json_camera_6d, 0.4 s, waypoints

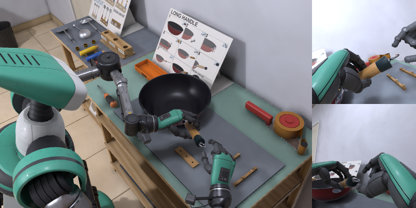R 167 145 973, -22 -38 90, 40 -87 -27, 18, tips 15 24 124, 15 70 125, 7 44 74, -10 40 66, -22 39 60. L 132 99 1073, 76 52 39, -62 77 18, 24, tips 15 -27 124, 19 -66 125, 4 -66 125, -13 -67 121, -27 -61 109. Base. Camera 952, -8 -73 -68
{"right": {"position": [0.167, 0.145, 0.973], "rotation": [-0.888, -0.301, -0.348, 0.403, -0.873, -0.273], "gripper": 0.018, "thumb": [0.015, 0.024, 0.124], "index": [0.015, 0.070, 0.125], "middle": [0.007, 0.044, 0.074], "ring": [-0.010, 0.040, 0.066], "little": [-0.022, 0.039, 0.060]}, "left": {"position": [0.132, 0.099, 1.073], "rotation": [0.207, 0.380, -0.902, -0.616, 0.766, 0.181], "gripper": 0.024, "thumb": [0.015, -0.027, 0.124], "index": [0.019, -0.066, 0.125], "middle": [0.004, -0.066, 0.125], "ring": [-0.013, -0.067, 0.121], "little": [-0.027, -0.061, 0.109]}, "base": [0.000, 0.000, 0.000]}

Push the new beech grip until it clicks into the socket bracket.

{"right": {"position": [0.165, 0.149, 0.978], "rotation": [-0.896, -0.286, -0.340, 0.386, -0.880, -0.277], "gripper": 0.018, "thumb": [0.015, 0.024, 0.124], "index": [0.015, 0.070, 0.125], "middle": [0.007, 0.044, 0.074], "ring": [-0.010, 0.040, 0.066], "little": [-0.021, 0.039, 0.060]}, "left": {"position": [0.132, 0.098, 1.073], "rotation": [0.210, 0.377, -0.902, -0.613, 0.769, 0.178], "gripper": 0.009, "thumb": [0.020, -0.065, 0.107], "index": [0.019, -0.045, 0.118], "middle": [0.004, -0.055, 0.120], "ring": [-0.012, -0.060, 0.119], "little": [-0.028, -0.061, 0.109]}, "base": [0.000, 0.000, 0.000]}
